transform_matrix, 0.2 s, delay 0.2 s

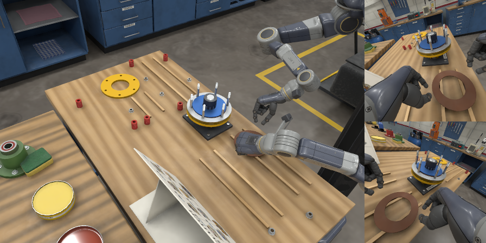R 381 91 64, 16 34 -93, 94 -34 4, 5, tips 15 32 124, 16 61 125, 7 43 74, -10 40 66, -20 35 60. L 443 248 65, -12 -35 -93, -91 40 -3, 5, tips 15 -32 124, 16 -61 126, 6 -44 74, -10 -40 66, -19 -34 61. Base. Camera 646 995 896, 4 -72 -70, -100 -9 4
right matrix: 0.297 0.941 0.162 0.381 0.880 -0.336 0.337 0.091 0.371 0.043 -0.928 0.064; gripper: 0.005; thumb: 0.015 0.032 0.124; index: 0.016 0.061 0.125; middle: 0.007 0.043 0.074; ring: -0.010 0.040 0.066; little: -0.020 0.035 0.060
left matrix: -0.385 -0.915 -0.119 0.443 -0.845 0.402 -0.352 0.248 0.370 -0.035 -0.928 0.065; gripper: 0.005; thumb: 0.015 -0.032 0.124; index: 0.016 -0.061 0.126; middle: 0.006 -0.044 0.074; ring: -0.010 -0.040 0.066; little: -0.019 -0.034 0.061
base: 0.000 0.000 0.000

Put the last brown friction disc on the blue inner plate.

right matrix: 0.297 0.941 0.162 0.380 0.880 -0.336 0.336 0.092 0.371 0.043 -0.928 0.035
left matrix: -0.385 -0.915 -0.120 0.442 -0.842 0.402 -0.361 0.249 0.379 -0.038 -0.925 0.034; ring: -0.010 -0.041 0.066
